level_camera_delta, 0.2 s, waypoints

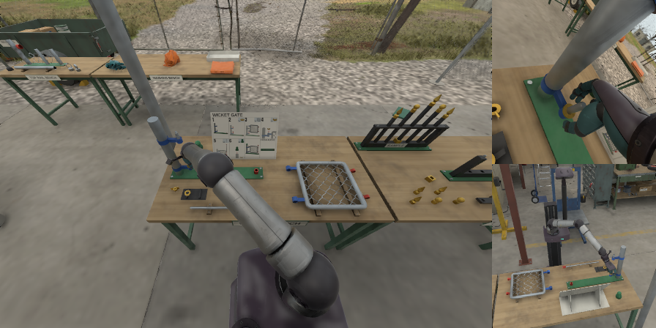R -331 739 616, 0 100 3, -58 -3 81, 48, tips 15 15 124, 24 78 125, 6 78 125, -10 40 65, -21 39 60. Base. Head 0 50. Camera 1611, 0 77 64, 100 0 0

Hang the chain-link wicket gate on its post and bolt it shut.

R501469500506500504501t500500500i500501500m500500500r500500501l500500500 B500500500 E500500
